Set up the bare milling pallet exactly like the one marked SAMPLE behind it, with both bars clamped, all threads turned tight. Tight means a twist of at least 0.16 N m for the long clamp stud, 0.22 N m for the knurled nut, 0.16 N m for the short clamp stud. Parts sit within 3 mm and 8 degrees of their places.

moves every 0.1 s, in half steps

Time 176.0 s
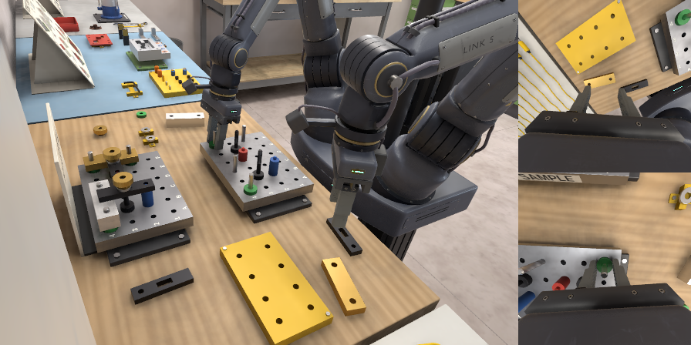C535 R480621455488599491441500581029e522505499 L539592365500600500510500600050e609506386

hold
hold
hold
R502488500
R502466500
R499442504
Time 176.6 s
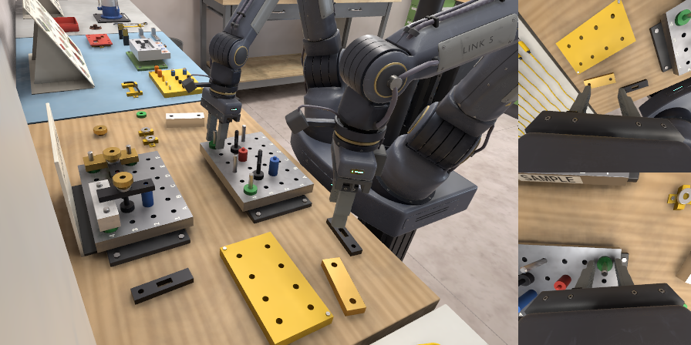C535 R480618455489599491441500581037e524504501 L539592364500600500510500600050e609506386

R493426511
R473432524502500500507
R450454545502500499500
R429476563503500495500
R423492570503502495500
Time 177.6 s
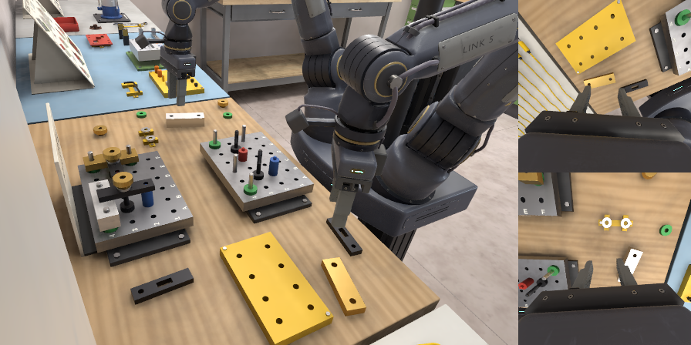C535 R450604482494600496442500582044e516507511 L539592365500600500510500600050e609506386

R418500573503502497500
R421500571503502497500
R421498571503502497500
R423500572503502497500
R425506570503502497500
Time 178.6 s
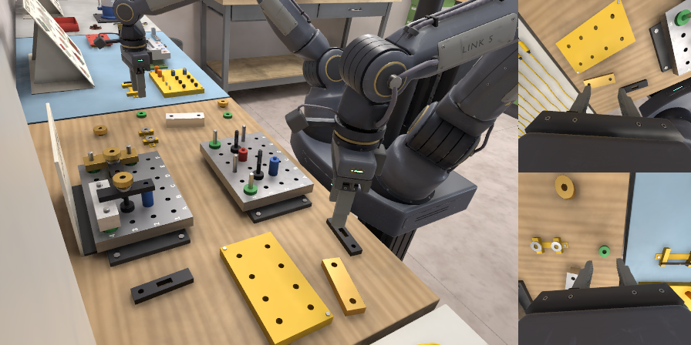C535 R418616510501600500444501583044e490527510 L539592365500600500510500600050e609506386

R502554499
R502538500
R502518500
R502504500
hold
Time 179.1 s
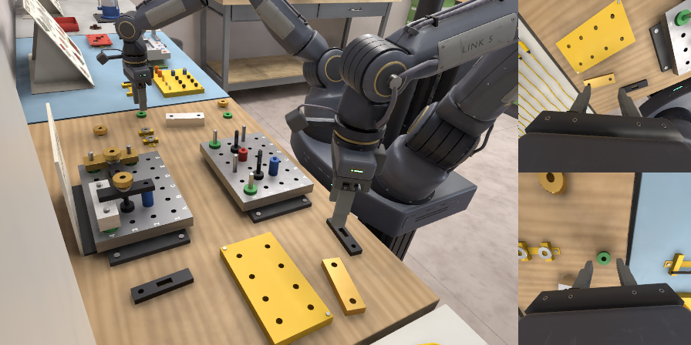C535 R418625510500600500444500583044e488530509 L539592365500600500510500600050e609506386

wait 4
R502498499
hold
hold
hold
R502514499
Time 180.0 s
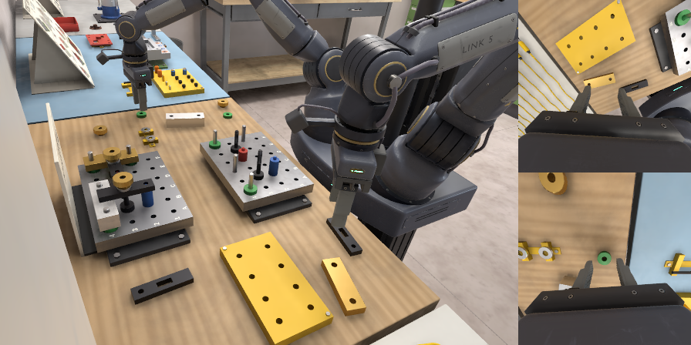C535 R418625510500600500444500583044e488530509 L539592365500600500510500600050e609506386

R503528497
R502536499
R502530500
R504518501
hold
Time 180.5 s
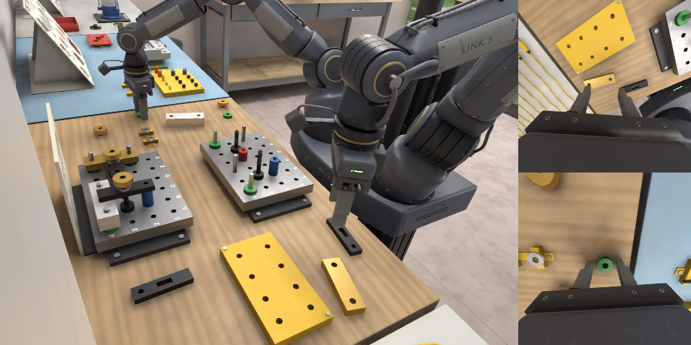C535 R418632509500600500444500583044e485533508 L539592365500600500510500600050e609506386

R502498500
R502498500500500500460
R502498500500500500460
R502498500500500500460
hold
R502498500500500500469
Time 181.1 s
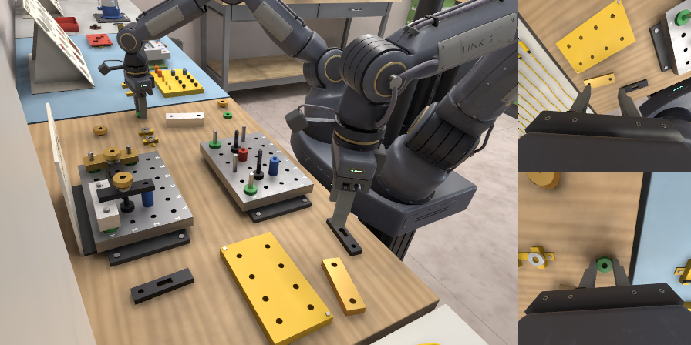C535 R418632509500600500444500583029e485533508 L539592365500600500510500600050e609506386

hold
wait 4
R504476501
R509454496
R535448482
R564456464500498500500
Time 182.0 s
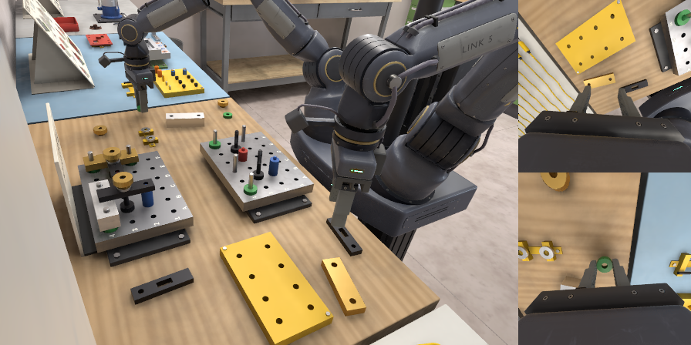C535 R421625508500600500444500583029e489528509 L539592365500600500510500600050e609506386

R586464453
R595470449500498500500
R599474448500498500500
R597474450500496498500
R597474448500496498500
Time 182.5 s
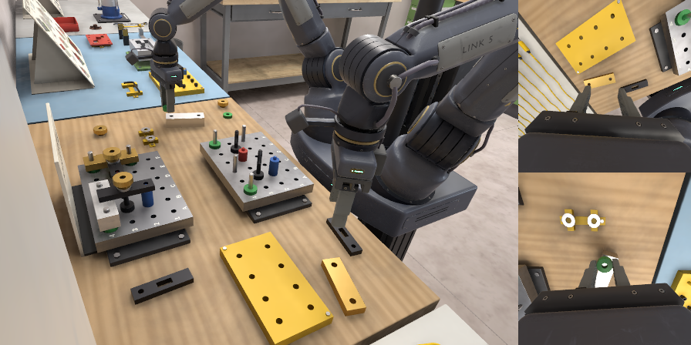C535 R442618496499600500442500582029e507512508 L539592365500600500510500600050e609506386

R595476447
R595476447500498500500
R599476448500496500500
R597476450
R597476450500498498500
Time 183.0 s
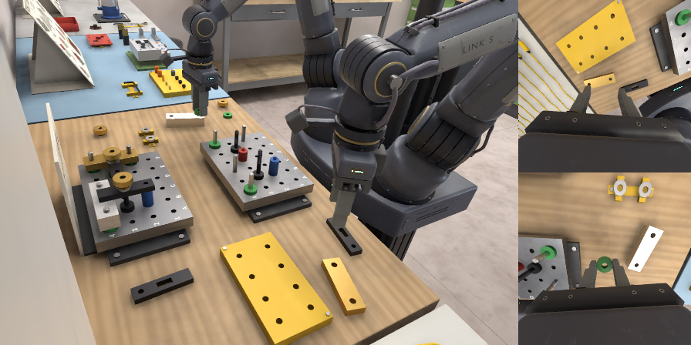C535 R469611481499600500440499580029e523504512 L539592365500600500510500600050e609506386

R597476448500498498500
R597476448499496498500
R590476450
R585480455500498500500
R563494468500498500500
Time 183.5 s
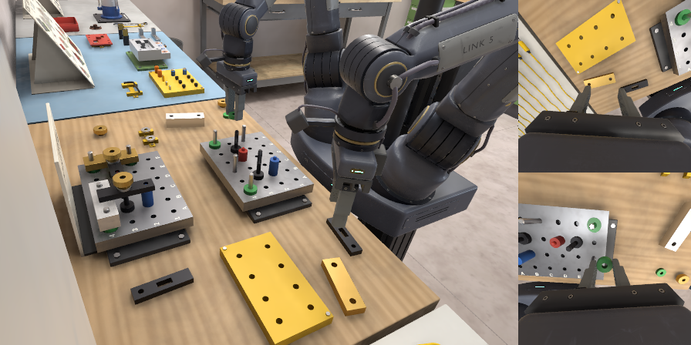C535 R493606467500600500438499579029e532501518 L539592365500600500510500600050e609506386

R540508479
R516510492
R506504499
R501500502
hold
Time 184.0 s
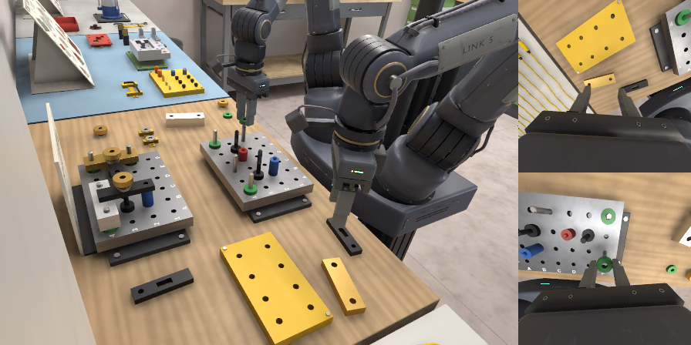C535 R498607465500600500438500578029e533501517 L539592364500600500510500600050e609506386

R500500500
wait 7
R501500502
hold
hold
hold
R499504504
R499510504
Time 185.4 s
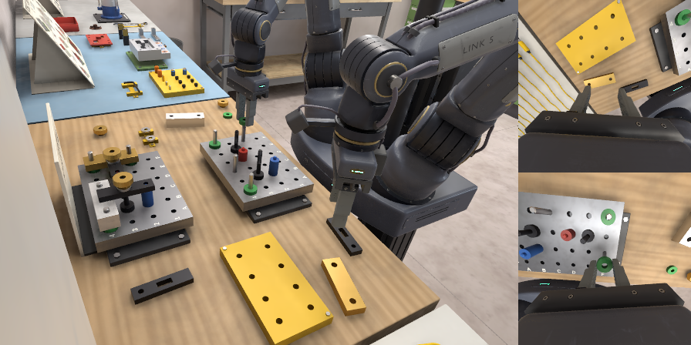C535 R498608465500600500438500578029e533501517 L539592365500600500510500600050e609506386

R501512502
R501512502
R501518502e497498479
R501528502e493500471
R502534500
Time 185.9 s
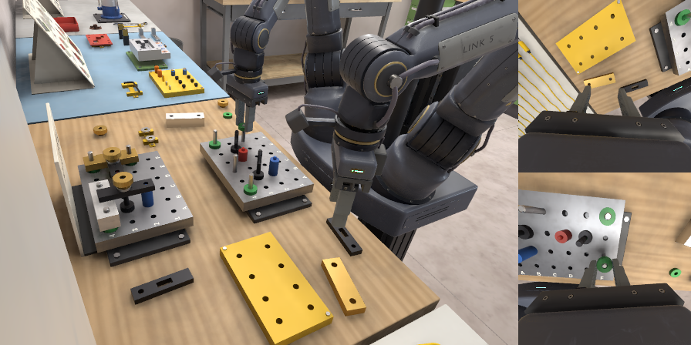C535 R498613465500600500438500578029e531501512 L539592365500600500510500600050e609506386

R502536500
R501534502
R501530502500500500500
R502518500
R501506502
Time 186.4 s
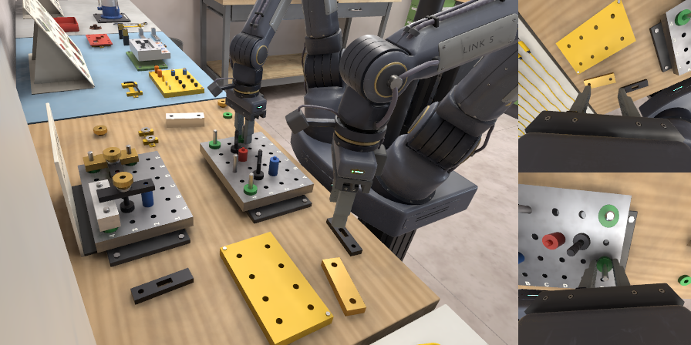C535 R498621465500600500438500578029e528502506 L539592364500600500510500600050e609506386

hold
hold
R501500502500500500510
R501500502500500500509
hold
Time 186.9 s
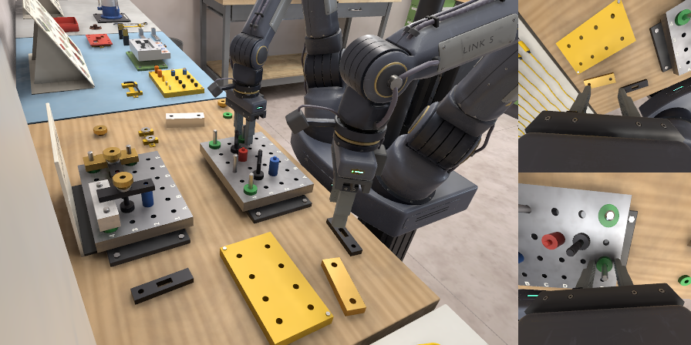C535 R498621465500600500438500578039e528502506 L539592364500600500510500600050e609506386

hold
R500488500
R502468500
R501446504
R499428512
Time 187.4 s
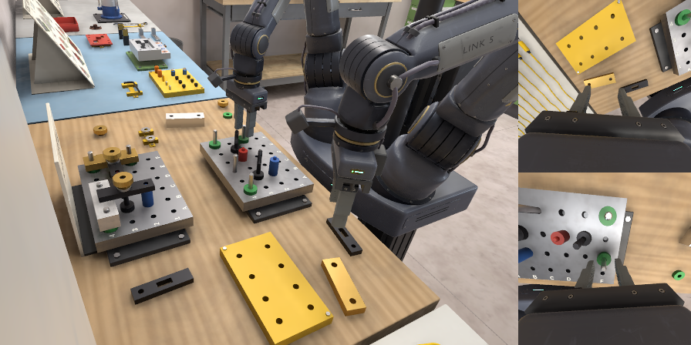C535 R498613465500600500438500578037e530501511 L539592364500600500510500600050e609506386

R492432531500500500507
R485452562
R479474587500502500500
R475490601
R475498603
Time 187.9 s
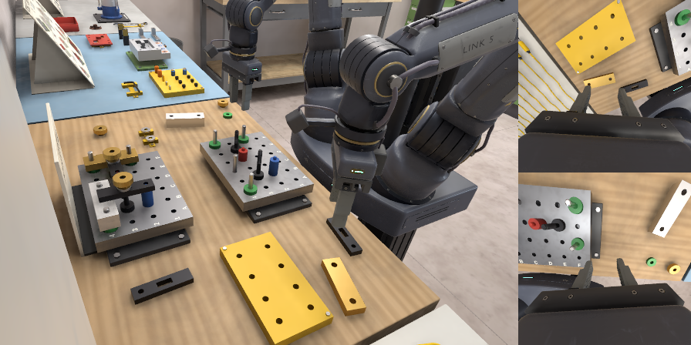C535 R493604484500600499438501579044e538502530 L539592365500600500510500600050e609506386

R475500603502502500500
R475500603
R474500605502502500500
R475502603500502500500
R477508595
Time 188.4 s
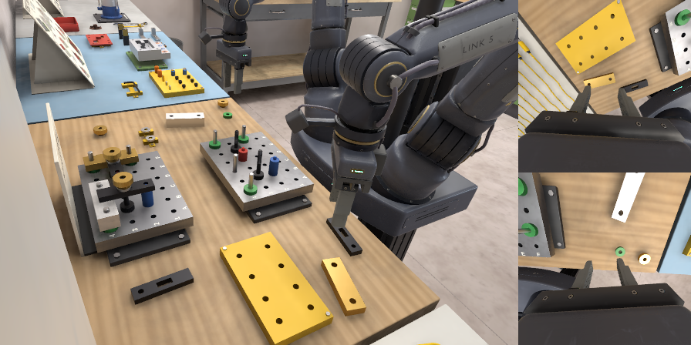C535 R487604508500600499440501580044e545505542 L539592365500600500510500600050e609506386

R481522578502502500500
R487542552
R493560529
R498568510
R500562502
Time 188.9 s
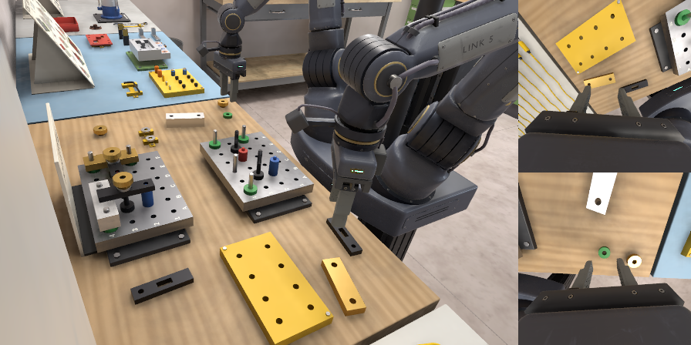C535 R484618520501600500440500580044e538503533 L539592365500600500510500600050e609506386

R501552502
R501536502e463502458
R502518500
hold
hold
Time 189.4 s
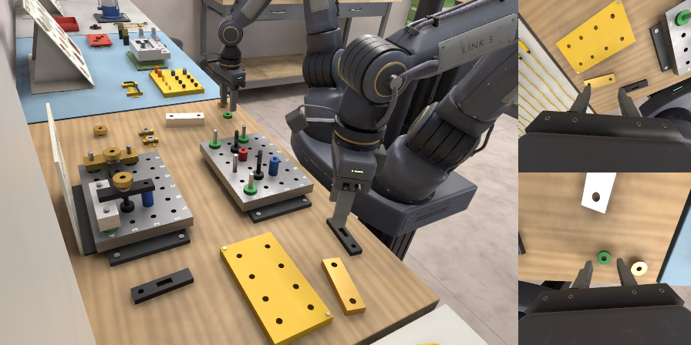C535 R484625521500600500440500580044e530503524 L539592365500600500510500600050e609506386

hold
hold
R500516498
R500532498
R502536499
R502530500
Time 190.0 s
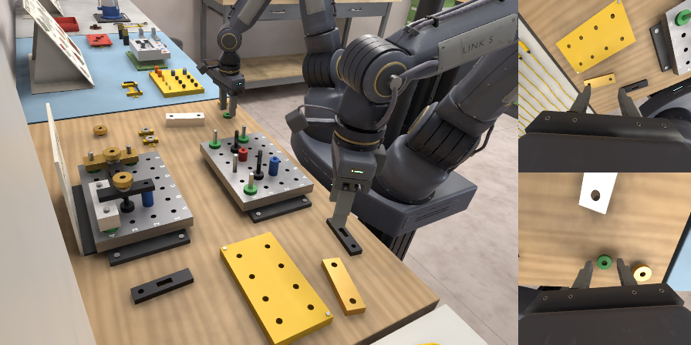C535 R483629520500600501440500580044e524504520 L539592365500600500510500600050e609506386

R504518501
hold
hold
R500498500500500500460
R500498500500500500460
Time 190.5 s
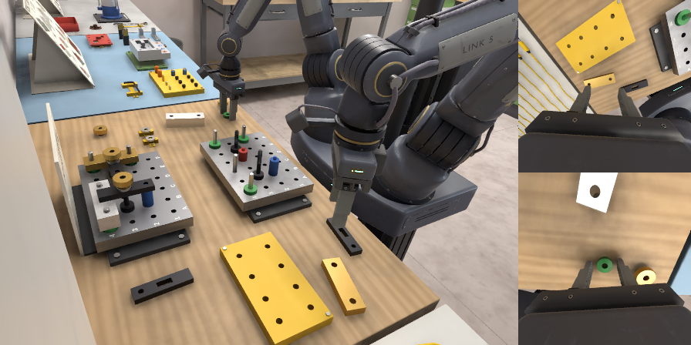C535 R483632520500600500440500580044e521505519 L539592365500600500510500600050e609506386

R502498500500500500460
hold
hold
hold
hold
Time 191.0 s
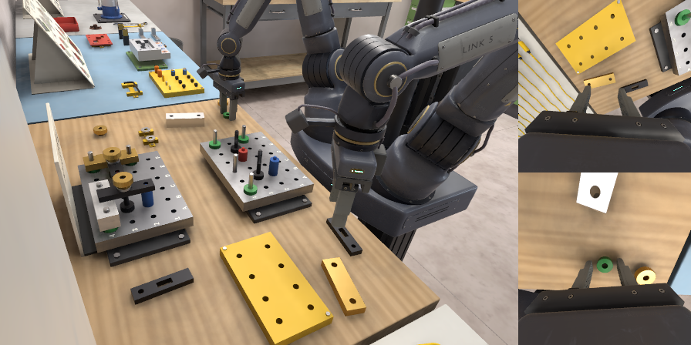C535 R484632520500600500440500580044e522505519 L539592365500600500510500600050e609506386

hold
R502500500500500502470
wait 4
L502498500
hold
hold
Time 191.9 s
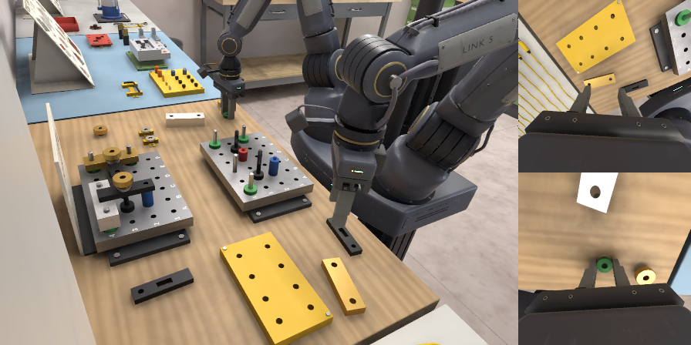C535 R484632520500600500440499580029e522505519 L539592365500600500510500600050e609506386

R500476500
R500450500
R502426500498500500500
R504414501
R502408500
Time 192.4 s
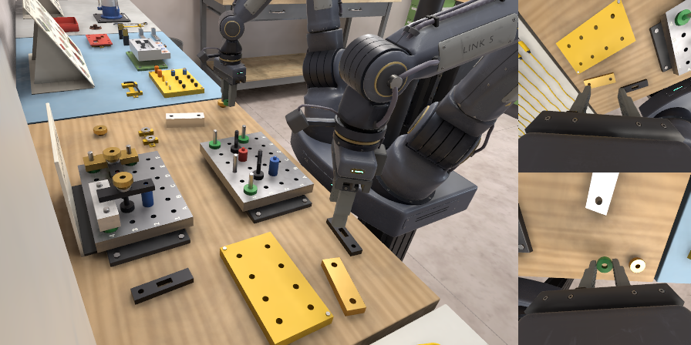C535 R483621520500600499440500580029e537503531 L539592365500600500510500600050e609506386

R502410492
R505424464
R510446434502498499500
R515468407502496499500
R516488393500496500500
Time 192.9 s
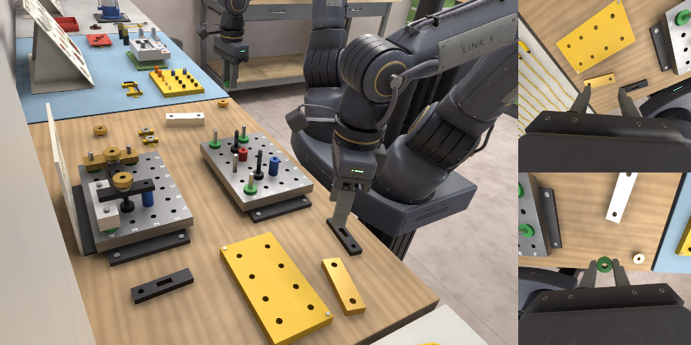C535 R485602511500600501439499580029e544505542 L539592365500600500510500600050e609506386

R516498386498496500500
R515500388
R516500386498496500500
R516498384
R517498389498496501500
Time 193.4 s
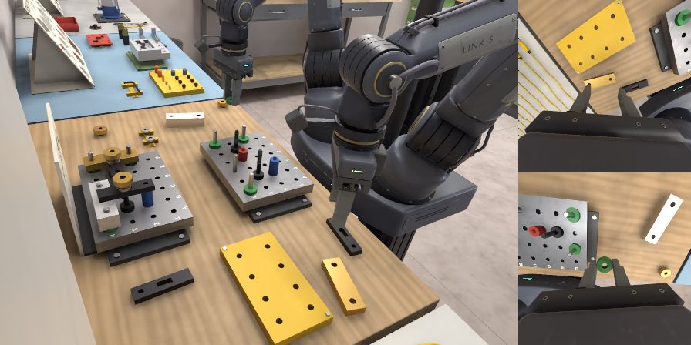C535 R488602478500600501437499577029e536502525 L539592364500600500510500600050e609506386

R517500387498496501500
R517500387498496500500e485496410
R516500386
R515498388498496500500
R514498392
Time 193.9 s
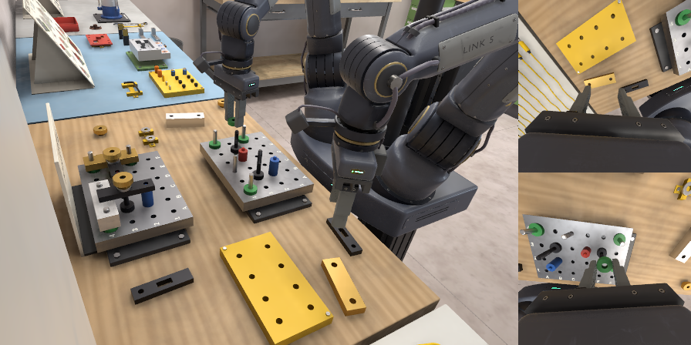C535 R492602449500600501434500576029e531501502 L539592364500600500510500600050e609506386

R514500392498496501500
R514506402
R509522438500498500500
R505534472
R500528498
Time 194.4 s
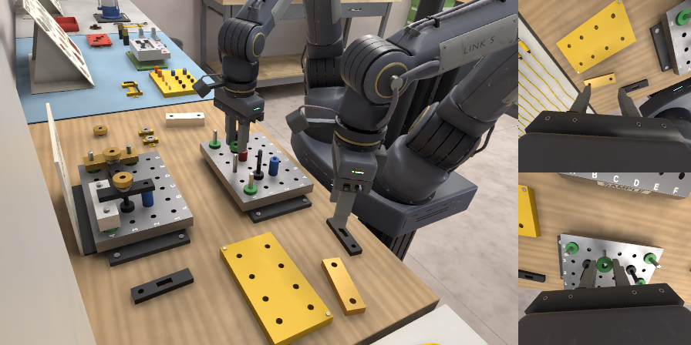C535 R495606428500600501433499574029e529505485 L539592364500600500510500600050e609506386

hold
R501502504
hold
hold
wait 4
R501504502
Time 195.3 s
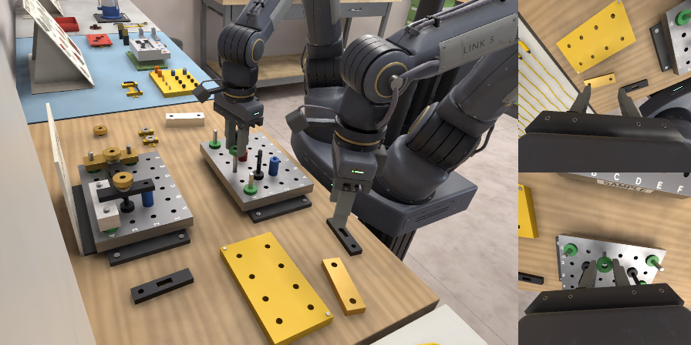C535 R495607428500600500433500574029e529506485 L539592364500600500510500600050e609506386

R501508502
R501510502
R501510502
R501518502
R501528502
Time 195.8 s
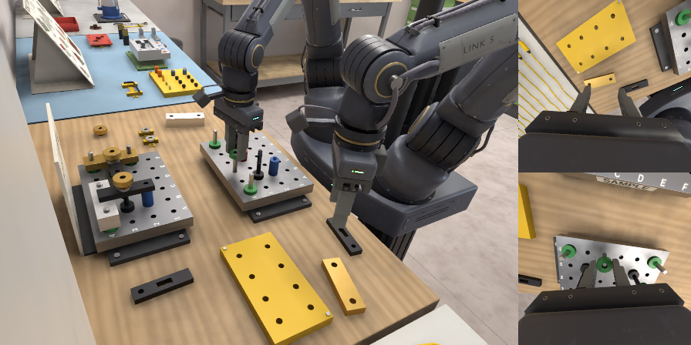C535 R495611429500600500433500574029e528506483 L539592364500600500510500600050e609506386

R500534502
R501536502
R501536502
R501530502
R500518502
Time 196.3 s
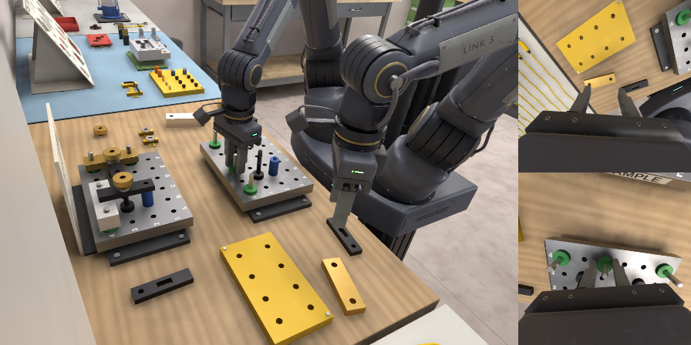C535 R495620429500600500433500574029e526509478 L539592364500600500510500600050e609506386

hold
hold
R501500502500500502510
R501500502500500502508
hold
